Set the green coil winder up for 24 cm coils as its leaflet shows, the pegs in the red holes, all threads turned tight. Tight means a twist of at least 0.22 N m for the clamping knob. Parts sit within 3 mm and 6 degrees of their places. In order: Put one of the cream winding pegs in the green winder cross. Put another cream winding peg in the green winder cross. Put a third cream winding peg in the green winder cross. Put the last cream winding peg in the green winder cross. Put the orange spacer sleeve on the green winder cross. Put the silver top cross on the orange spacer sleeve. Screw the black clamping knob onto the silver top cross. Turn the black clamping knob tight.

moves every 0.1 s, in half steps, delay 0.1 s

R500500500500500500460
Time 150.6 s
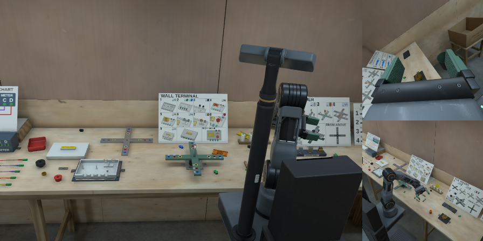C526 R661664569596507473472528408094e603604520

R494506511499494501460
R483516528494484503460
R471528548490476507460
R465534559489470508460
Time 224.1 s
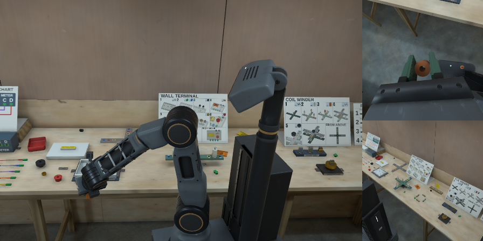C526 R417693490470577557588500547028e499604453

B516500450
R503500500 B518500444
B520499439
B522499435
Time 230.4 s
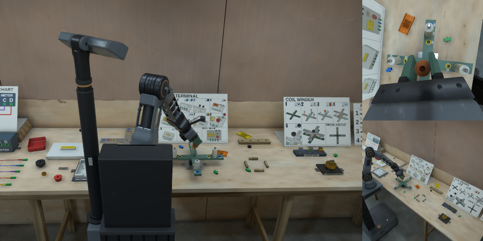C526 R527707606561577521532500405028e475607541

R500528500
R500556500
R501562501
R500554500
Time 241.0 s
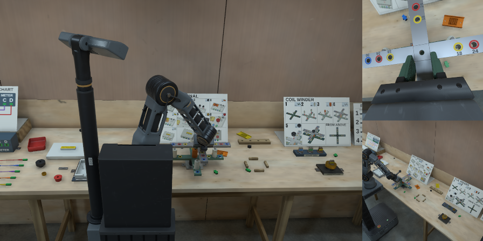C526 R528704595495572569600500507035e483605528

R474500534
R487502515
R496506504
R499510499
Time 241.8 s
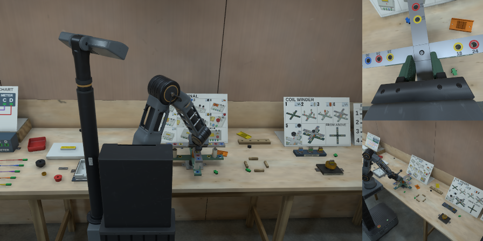C526 R524709600495572569600500508035e485607532

R499514499
R500516497
R500516497
hold
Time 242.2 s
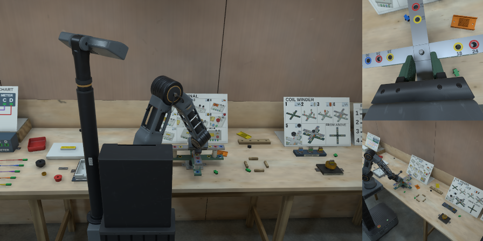C526 R524713600495572569600500508035e488608534

R500500500
hold
hold
R500500500500500500512
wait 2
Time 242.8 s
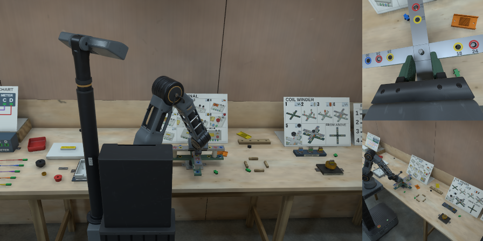C526 R524714600494572570600500508035e489608535

hold
hold
hold
R500486497499500499500
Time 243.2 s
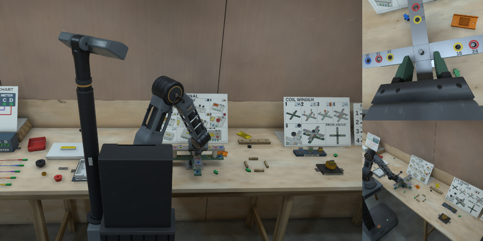C526 R524714600494572570600500508047e489608535

R500456489500502497500
R489442494501502493500
R470450515502502487500
R450472543500498486500
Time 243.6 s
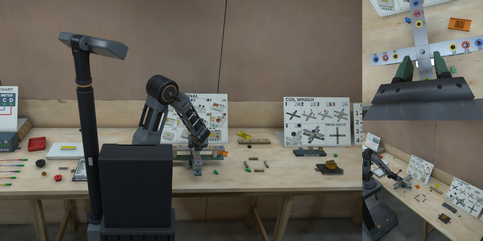C526 R523706599497571570600497507047e482606529

R433496563496490487500
R423510573494486489500
R420514575494488491500
R417514573494488491500
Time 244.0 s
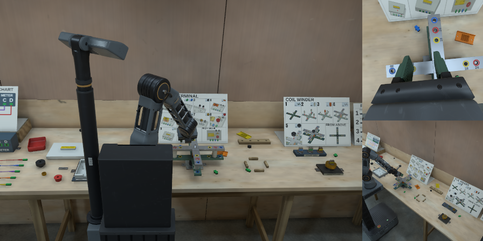C526 R508704613501573568598487514047e475605532

R414514570494488491500
R410516563494488491514
R406516556494488491500
R402514551493490490500
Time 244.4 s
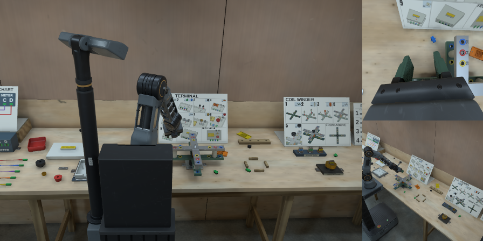C526 R488708627500576564596481523047e472607541

R399514546492492491500
R398514538493492493500
R396514534493492493500
R395512530493492493500
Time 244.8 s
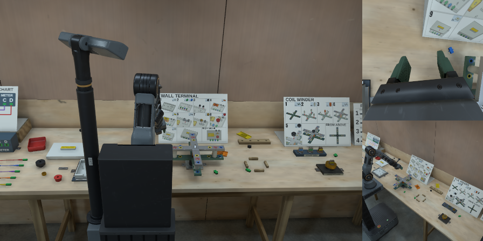C526 R469710635501580561593476529061e467609547

R394512526493492493500
R392514519493494493500
R391514512493494493500
R391512506492494494500
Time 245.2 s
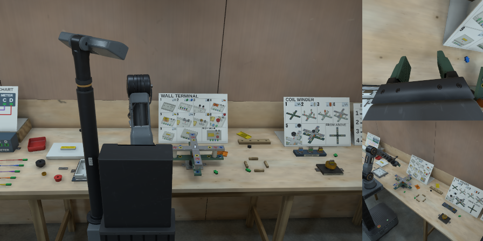C526 R443714641504583556589472535061e455614555

R391512500492496494500
R391512495492496494500
R390512490490496496500
R390512485489498497500
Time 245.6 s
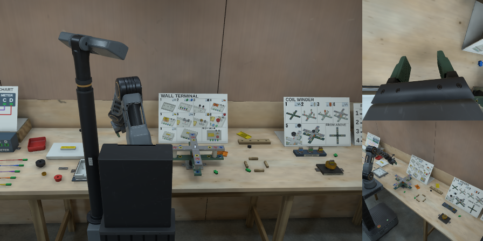C526 R422716641506586551587470539061e446617558

R393512479489498497500
R393512473489498497500
R394512469489498497500
R396514465487498498500
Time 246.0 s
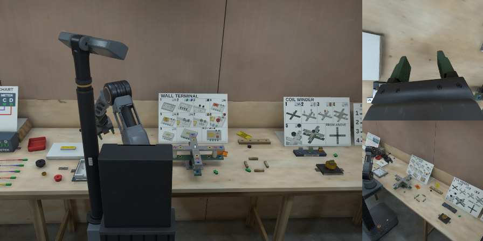C526 R395719635509590543585471543061e431625559

R397512461486498500500
R399512456484496498500
R402512451483496500500
R402512445483496500500
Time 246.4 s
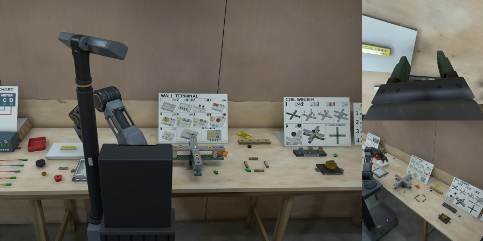C526 R376722628509593535584474547061e423631559

R404510440483498503500
R407512437482496501500
R410512434482494501500
R410512434482494504500
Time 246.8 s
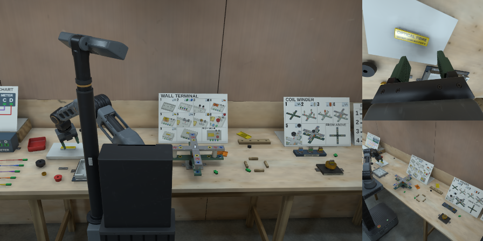C526 R352725613509598520583482553061e410643556

R410510431480494505500
R413510434480492505500
R416510437480492508500
R433508451486492508500
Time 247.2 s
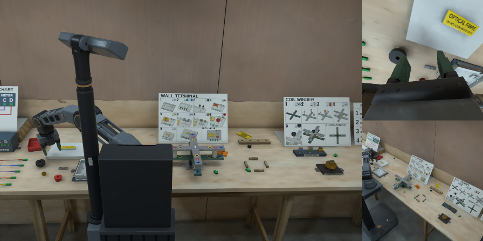C526 R335726599505600508581491559061e403653554

R454506467491494508500
R473504481494498506500
hold
R499500499
